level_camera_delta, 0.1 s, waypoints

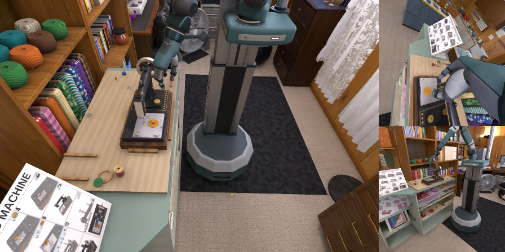R -66 440 588, 3 100 5, -66 5 -75, 19, tips 13 23 124, 18 70 126, 6 43 74. Base. Camera 1606, 2 75 66, 100 -2 0

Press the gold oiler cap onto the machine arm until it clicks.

R533501495503494498501t501500500i500500500m500500500 B500500500
